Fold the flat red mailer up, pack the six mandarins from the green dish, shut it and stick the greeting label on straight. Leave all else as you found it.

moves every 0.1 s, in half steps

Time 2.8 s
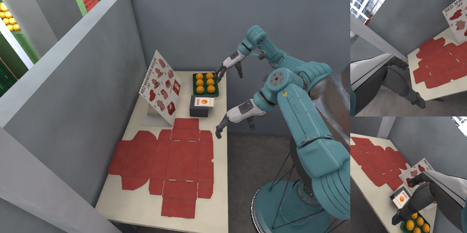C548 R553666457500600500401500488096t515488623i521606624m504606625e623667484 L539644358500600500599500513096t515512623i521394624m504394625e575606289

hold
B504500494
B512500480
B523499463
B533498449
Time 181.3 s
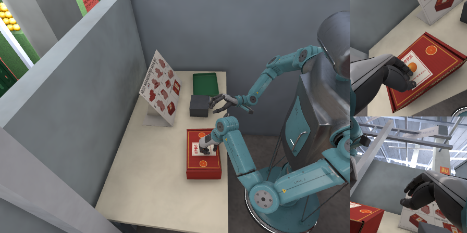C548 R532701439416534458455413521019t515530625i521563625m504564625e631688504 L523715385525597505597475495015t515467625i521434627m504439626e561685316

L524504523i500504499
L510504537
L504504540i500502499
L495506531
L474508516
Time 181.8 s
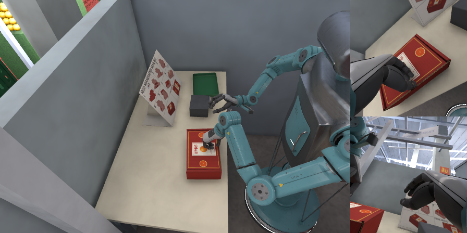C548 R532701439416534459455413521019t515530625i521563625m504564625e632688504 L528716393527596504596473495011t515467625i521441625m504440625e561686323

L461510508
L456510503i500497501
L456508501i500494502m500495502
L454508501i501492503m500493503
L456508501i501491503
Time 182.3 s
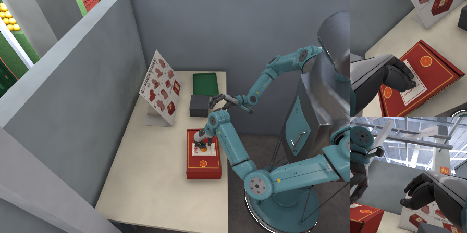C548 R532701439415534459455413521019t515530625i521563625m504564625e632688504 L517716394527596504596473495007t515467625i521445623m504444623e558682327

L456510501i501490503m500492504
L455510499i501489503m500491504
L453510499i501488504
L463512498i501488504m500490505
L481512497i501487504m499489505
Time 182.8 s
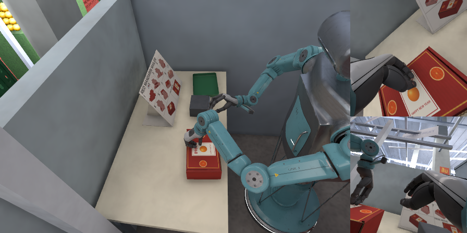C548 R533701439415534459455413521019t515530625i521563625m504564625e632688504 L506715395527596504596473495008t515467625i521444624m505442624e556678331

Li501486503m499489504
Li501485503m499489504
Li501485503m499488504
Rt500495500i500506500m500505500 L495502497t500505500i501481503m500484504
Rt500489500i500511500m500511500 L495480497t500510500i501474502m500477503
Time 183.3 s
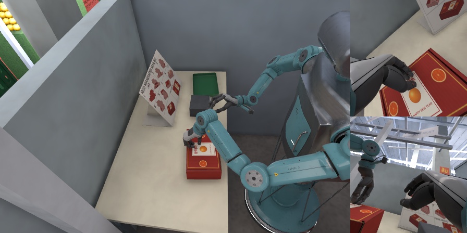C548 R532701439416534459455413521024t515527625i521566625m504567625e632688504 L506714395527596504596473495020t515469625i521433627m504434627e555678331

Rt500485500i500516500m500515500 L502464471503498504500t500515500i500470499m500473500
L511458427510498513500t500516500i500480497m500479497
L516462396515498520500i499499499m500497498
Rm500502500 L519466386518498522500i500508500m500506499
L517468388517498518500i500510501m500508500e547508371
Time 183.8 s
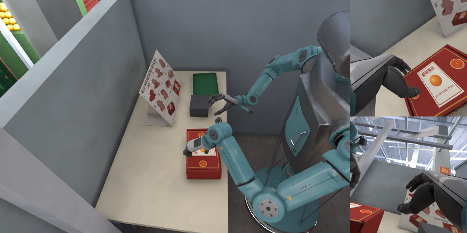C548 R532701439416534458455413521051t515514625i521580625m504580625e632688504 L508705376514598514599487495056t515486625i521415625m504415625e560681309

Rt500499500 L517470388514498514500i500505500
L517474386510498513500m500502500
L515478384507498509500
L515482384507500505500
L515482386507500503500
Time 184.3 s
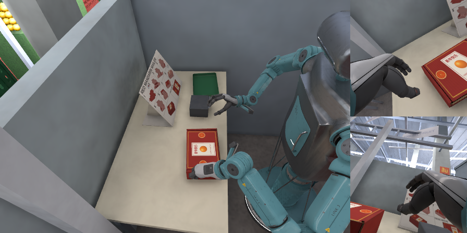C548 R532701439416534458455413521052t515513625i521580625m504580625e632688504 L512697342502597525600499496052t515487625i521420626m504419625e577678278

L511486413
L504492459500500502500
hold
L500502500
hold
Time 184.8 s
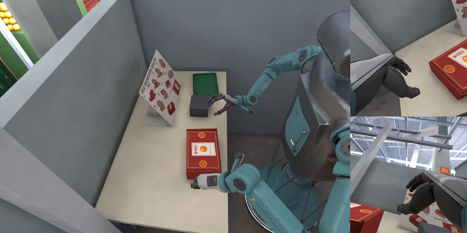C548 R532701439416534459455413521052t515513625i521580625m504580625e632688504 L513696334501597525600500496052t515487625i521420626m504419625e585672269

hold
hold
hold
R502500500
hold
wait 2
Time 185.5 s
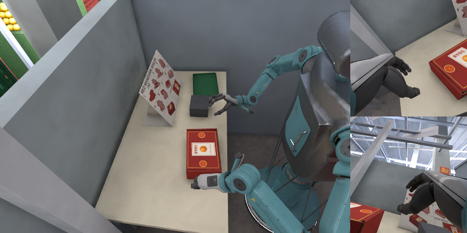C548 R533701439416534459455413521052t515513625i521580625m504580625e632688504 L513696334501597525600500496052t515487625i521420626m504419625e585672269

hold
hold
hold
hold
hold
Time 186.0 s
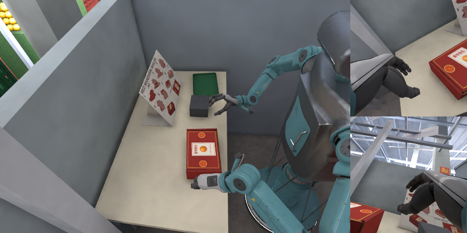C548 R533701439416534459455413521052t515513625i521580625m504580625e632688504 L513696334501597525600500496052t515487625i521420626m504419625e585673269

done
